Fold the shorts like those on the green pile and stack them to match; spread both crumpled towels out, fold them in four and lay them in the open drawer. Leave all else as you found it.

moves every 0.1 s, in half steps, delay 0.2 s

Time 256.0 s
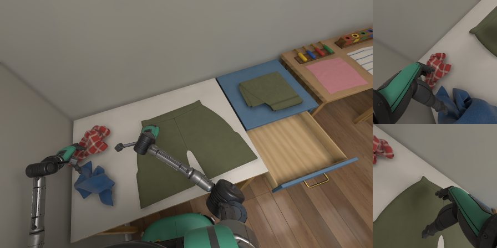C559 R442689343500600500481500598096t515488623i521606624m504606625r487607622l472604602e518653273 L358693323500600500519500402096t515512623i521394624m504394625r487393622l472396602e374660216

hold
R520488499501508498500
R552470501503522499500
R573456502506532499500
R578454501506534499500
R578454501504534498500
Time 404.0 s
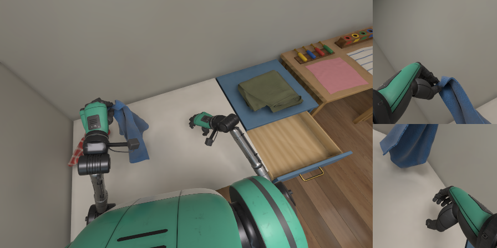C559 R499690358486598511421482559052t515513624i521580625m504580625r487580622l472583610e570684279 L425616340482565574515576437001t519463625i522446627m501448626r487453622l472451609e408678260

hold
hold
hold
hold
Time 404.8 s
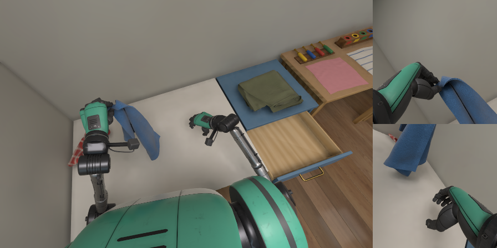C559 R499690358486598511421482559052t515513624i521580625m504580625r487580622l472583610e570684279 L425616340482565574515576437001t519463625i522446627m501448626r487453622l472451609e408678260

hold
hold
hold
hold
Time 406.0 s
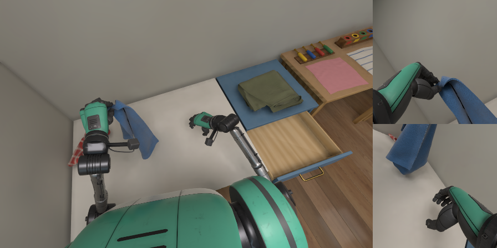C559 R499690358486598511421482559052t515513624i521580625m504580625r487580622l472583610e570684279 L425616340482565574515576437001t519463625i522446627m501448626r487453622l472451609e408678260

hold
hold
hold
hold
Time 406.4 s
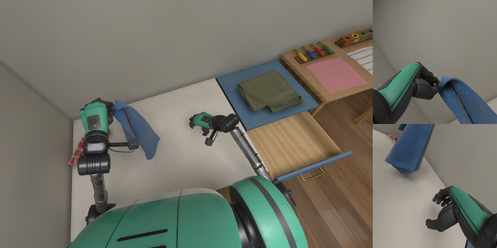C559 R499690358486598511421482559052t515513624i521580625m504580625r487580622l472583610e570684279 L425616340482565574515576437001t519463625i522446627m501448626r487453622l472451609e408678260

hold
hold
hold
hold
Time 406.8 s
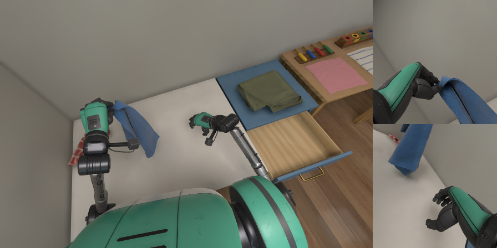C559 R499690358486598511421482559052t515513624i521580625m504580625r487580622l472583610e570684279 L425616340482565574515576437001t519463625i522446627m501448626r487453622l472451609e408678260

hold
hold
hold
hold
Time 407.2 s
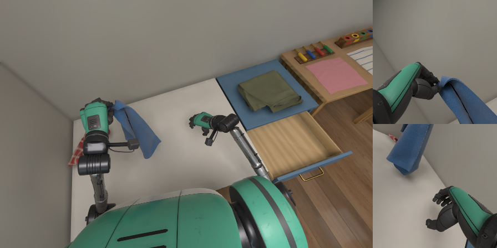C559 R499690358486598511421482559052t515513624i521580625m504580625r487580622l472583610e570684279 L425616340482565574515576437001t519463625i522446627m501448626r487453622l472451609e408678260

hold
hold
hold
hold
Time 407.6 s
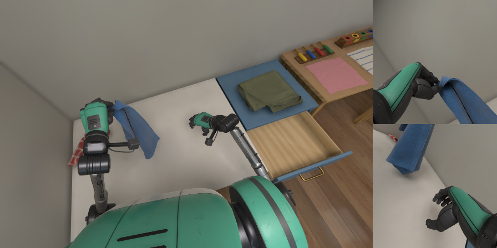C559 R499690358486598511421482559052t515513624i521580625m504580625r487580622l472583610e570684279 L425616340482565574515576437001t519463625i522446627m501448626r487453622l472451609e408678260

hold
hold
hold
hold
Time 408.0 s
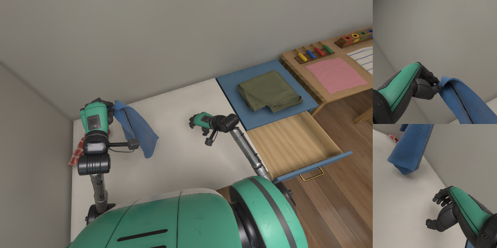C559 R499690358486598511421482559052t515513624i521580625m504580625r487580622l472583610e570684279 L425616340482565574515576437001t519463625i522446627m501448626r487453622l472451609e408678260

hold
hold
hold
hold
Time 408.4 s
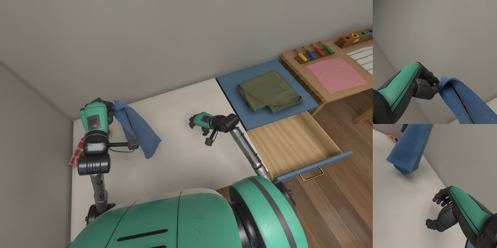C559 R499690358486598511421482559052t515513624i521580625m504580625r487580622l472583610e570684279 L425616340482565574515576437001t519463625i522446627m501448626r487453622l472451609e408678260

hold
hold
hold
hold
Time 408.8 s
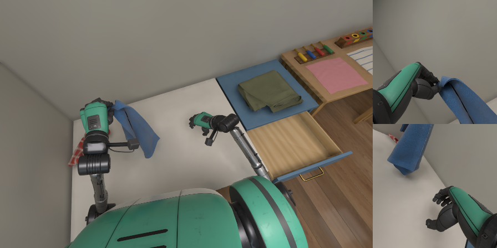C559 R499690358486598511421482559052t515513624i521580625m504580625r487580622l472583610e570684279 L425616340482565574515576437001t519463625i522446627m501448626r487453622l472451609e408678260

hold
hold
hold
hold
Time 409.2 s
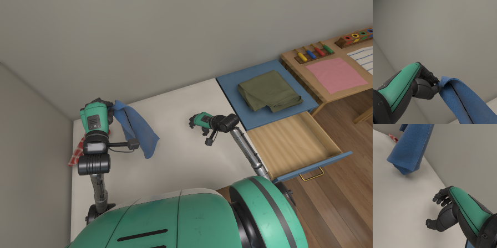C559 R499690358486598511421482559052t515513624i521580625m504580625r487580622l472583610e570684279 L425616340482565574515576437001t519463625i522446627m501448626r487453622l472451609e408678260

hold
hold
hold
hold
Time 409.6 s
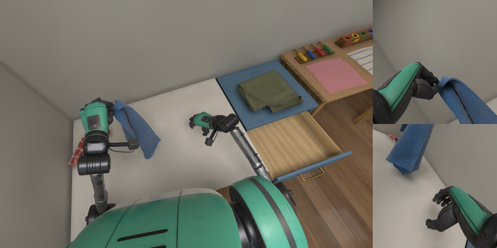C559 R499690358486598511421482559052t515513624i521580625m504580625r487580622l472583610e570684279 L425616340482565574515576437001t519463625i522446627m501448626r487453622l472451609e408678260

hold
hold
hold
hold
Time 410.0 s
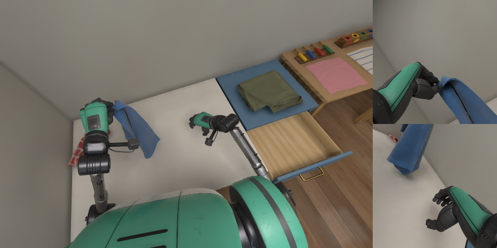C559 R499690358486598511421482559052t515513624i521580625m504580625r487580622l472583610e570684279 L425616340482565574515576437001t519463625i522446627m501448626r487453622l472451609e408678260

hold
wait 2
R489500502487500508500t500496500i500504500m500504500r500505500l500504500
R477502506477500516500t500490500i500510500m500510500r500510500l501507499
R471502507472502520500t500486500i500514500m500514500r500514500l501510498
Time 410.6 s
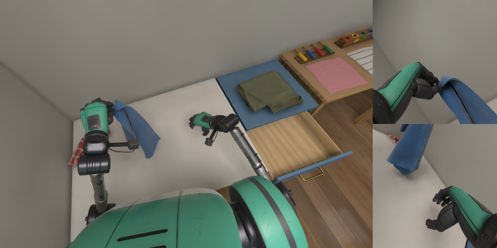C559 R499690358486598511421482559052t515513624i521580625m504580625r487580622l472583610e570684279 L425616340482565574515576437001t519463625i522446627m501448626r487453622l472451609e408678260

R471502507474502518500e465508517
R471502507474502518500l499505498
R471502507474502518500l499503499
R472502506474502518500
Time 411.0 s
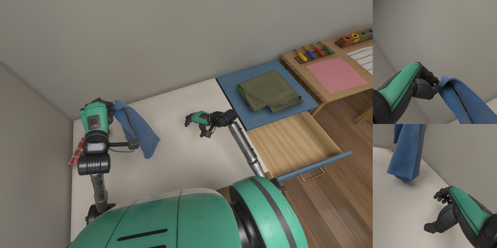C559 R493691358473596493424483562078t515500625i521594626m504594625r487594622l473593608e564685283 L425616340482565574515576437001t519463625i522446627m501448626r487453622l472451609e408678260

R472502506474502521500
R471504507474504521500
R471504507474504518500
R471504507474502518500
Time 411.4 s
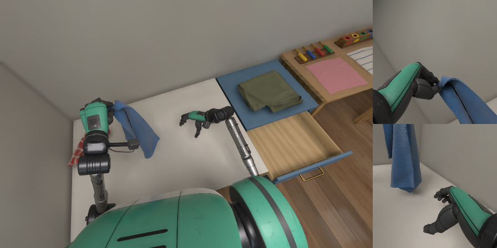C559 R486691359459588475427485566081t515498624i521595626m504595625r487595622l472596607e557686286 L425616340482565574515576437001t519463625i522446627m501448626r487453622l472451609e408678260

R472504506474502518500
R471504505474502518500
R471504505475502520500
R471506505475502520500
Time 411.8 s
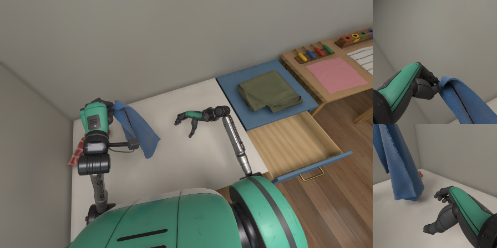C559 R480692360447574460430488570082t515498624i521595626m504595625r487595622l472596607e551686289 L425616340482565574515576437001t519463625i522446627m501448626r487453622l472451609e408678260

R471506505474502518500e480498508
R471506505474502518500e492496512
R471504505474502518500e498494513
R472506506474504518500e495494511 Li496530485
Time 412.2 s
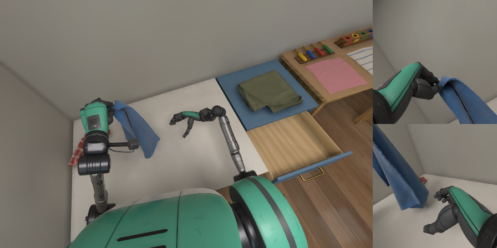C559 R473692361437557447432492573082t515498624i521595626m504595625r487595622l472596607e545686291 L425616340482565574515576437001t519463625i522446627m501448626r487453622l472451609e408678260

R472506506474504518500e486496507
R470506502474502521500e483496508
R470506502476502518500e489496510
R483504503485502512500e496496507
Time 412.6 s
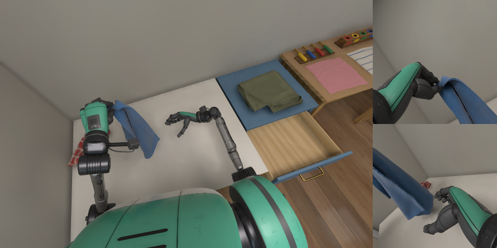C559 R466693362429536439434497575082t515498624i521595626m504595625r487595622l472596607e544685294 L425615340482565574515576437001t519463625i522446627m501448626r487453622l472451609e408678260

hold
R500498500
hold
hold
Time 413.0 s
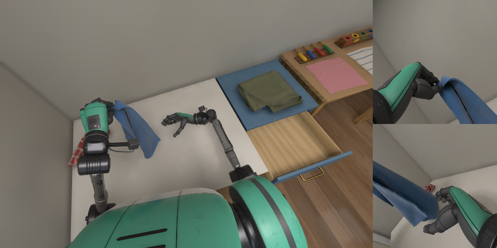C559 R462693362426521437435499576082t515498624i521595626m504595625r487595622l472596607e542684295 L425616340482565574515576437001t519463625i522446627m501448626r487453622l472451609e408678260

hold
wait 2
R479506481t500502500i500498500m500497500r500499500l500498501e509504494
R458512463t500505500i500496500m500495500r500496500l500496502e510508485
R449512454i500496500m500495500l500496502e508508484
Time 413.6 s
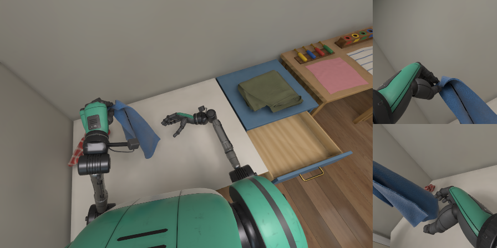C559 R462693362426522437435499576082t515498624i521595626m504595625r487595622l472596607e542684295 L425616340482565574515576437001t519463625i522446627m501448626r487453622l472451609e408678260

R448510456t500505500i500496500m500495500r500496500l500496501e501508484
R448514456t500505500i500496500m500495500r500496500l500496501e498508484
R450512460t500505500i500496500m500495500r500496500l500495500e502506489
R469506475t500504500i500495500m500495500r500495500l500499499e505502496
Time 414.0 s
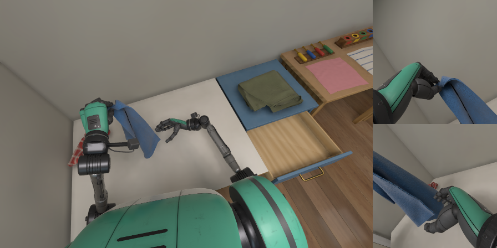C559 R452695354426522437435499576071t515503624i521590626m504589625r487591622l472590609e544686292 L425615340482565574515576437001t519463625i522446627m501448626r487453622l472451609e408678260

Rt500504500i500495500m500495500r500495500l500501499
R501500498t500504500i500495500m500495500r500495500l499503498
Rt500504500i500495500m500495500r500495500l499503498
Rt500504500i500495500m500495500r500495500l499503498
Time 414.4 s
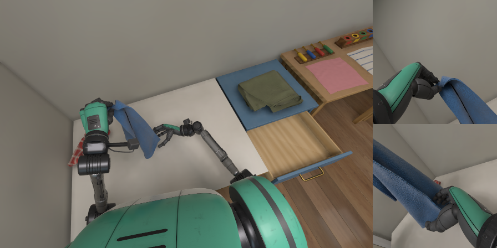C559 R445697349426522437435499576060t515509624i521584625m504583625r487585622l474583611e544686291 L425616340482565574515576437001t519463625i522446627m501448626r487453622l472451609e408678260

Rt500504500i500495500m500495500r500495500l499508498
Rt500504500i500495500m499495500r500495500
Rt500504500i500495500m499495500r500495500
Rt500504500i500495500m500495500r500495500
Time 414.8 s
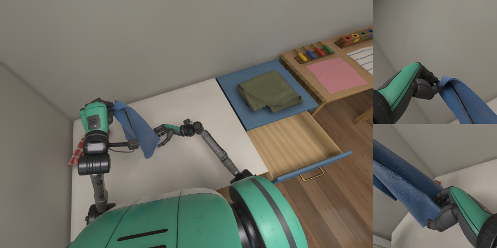C559 R445697349426522437435499576049t515514624i521578626m505577625r487579622l473584611e544686291 L425616340482565574515576437001t519463625i522446627m501448626r487453622l472451609e408678260

Rt500504500i500495500m500495500r500494500
Rt500504500i500495500m500495500r500494500
Rt500504500i500494500m500495500r500494500
Rt500504500i500494500m500495500r500494500
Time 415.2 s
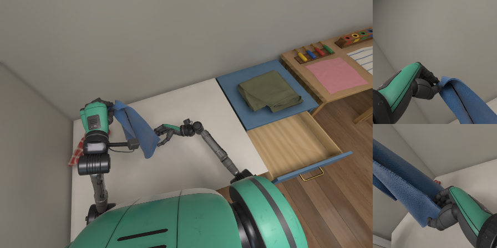C559 R445697349426522437435499576038t515518624i521572626m504570625r487573622l472590609e544686291 L425616340482565574515576437001t519463625i522446627m501448626r487453622l472451609e408678260

Rt500504500i500494500m500495500r500494500
Rt500504500i500494500m500495500r500494500
Rt500504500i500494500m500495500r500494500
Rt500504500i500494500m500495500r500494500
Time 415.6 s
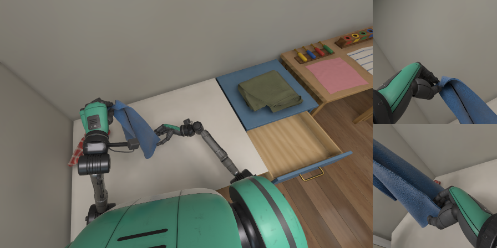C559 R445697349426522437435499576026t515523624i521565626m504564625r487565622l472590609e544686291 L425616340482565574515576437001t519463625i522446627m501448626r487453622l472451609e408678260

Rt500505500i500494500m500495500r500494500
Rt500505500i500494500m500495500r500494500
Rt500505500i500494500m500495500r500494499
Rt499505500i500493499m500495500r500494499
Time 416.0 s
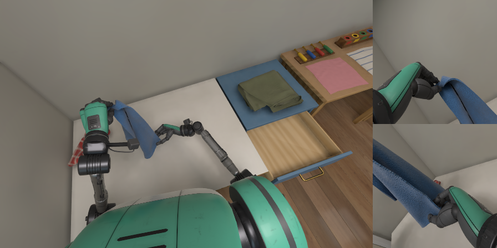C559 R445697349426522437435499576015t515528625i521557626m504558625r487558622l472590609e544686291 L425616340482565574515576437001t519463625i522446627m501448626r487453622l472451609e408678260

Rt499505500i500493499m500495500r500494500
Rt500505500m500495500r500495500
Rt500506500m500495500
Rt500504499i500498499m500499499
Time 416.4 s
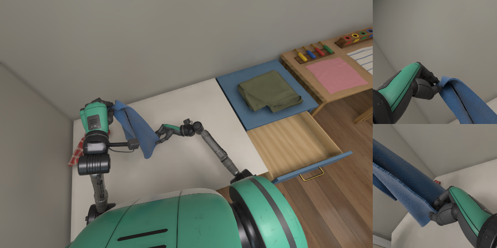C559 R445697349426522437435499576003t515533625i521550626m504552626r487550622l472590609e544686291 L425616340482565574515576437001t519463625i522446627m501448626r487453622l472451609e408678260

Rt501520493i499489496m501494497
Rt504535484i497481491m501490494l501499500
Rt505544476i496476487m501487493l501498501
Rt505543476
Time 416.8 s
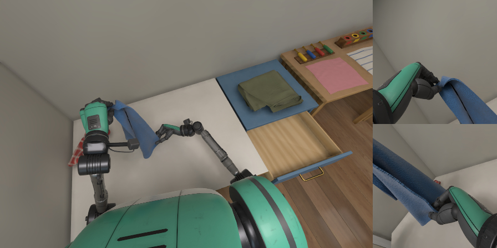C559 R445697349426522437435499576000t516534625i522549625m504549626r488547621l472590609e544686291 L425616340482565574515576437001t519463625i522446627m501448626r487453622l472451609e408678260

Rl500498501
hold
Rl500499500
Rl500501500
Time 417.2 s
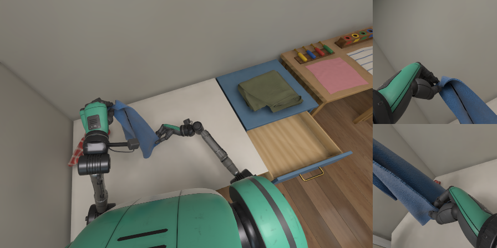C559 R445697349426522437435499576000t517536625i522549625m506548625r488547621l472588610e544686291 L425616340482565574515576437001t519463625i522446627m501448626r487453622l472451609e408678260

hold
hold
R513492513508504496500 L490504508
R525482528518508490500 L482506517
